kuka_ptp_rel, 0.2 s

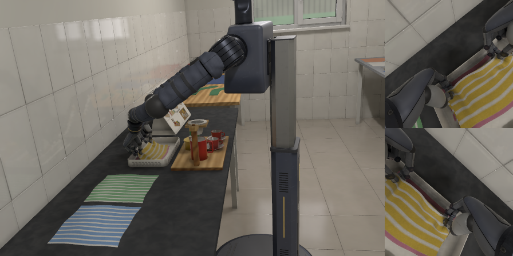R joints 69 16 -107 47 88 -42 20, 620 -116 48, -35 -2 -94, 89 30 -34, 0, tips 19 44 122, 25 55 126, 7 53 124, -10 43 56, -22 42 51. L joints 55 17 -80 61 52 -55 56, 590 55 50, -32 -19 -93, -94 -2 33, 0, tips 16 -43 122, 22 -57 125, 8 -55 124, -10 -43 56, -22 -42 51. Torso joints 843. Base. Camera -293 1540 706, 35 -88 -31, -94 -34 -8

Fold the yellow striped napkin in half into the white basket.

R: GRIP(3.6)
R: SET_thumb({thumb_x -2.7, thumb_y -28.9, thumb_z 11.5})
R: SET_index({index_x 2.9, index_y 19.3, index_z 5.5})
R: SET_middle({middle_x 0.4, middle_y 17.9, middle_z 6.3})
R: SET_ring({ring_x 0.5, ring_y -1.5, ring_z 5.5})
R: SET_little({little_x -0.1, little_y -1.6, little_z 4.3})
L: GRIP(3.9)
L: SET_thumb({thumb_x -3.0, thumb_y 28.9, thumb_z 10.6})
L: SET_index({index_x 2.2, index_y -18.6, index_z 5.0})
L: SET_middle({middle_x 1.0, middle_y -16.5, middle_z 5.4})
L: SET_ring({ring_x 0.1, ring_y 2.3, ring_z 4.9})
L: SET_little({little_x 0.6, little_y 2.0, little_z 5.0})
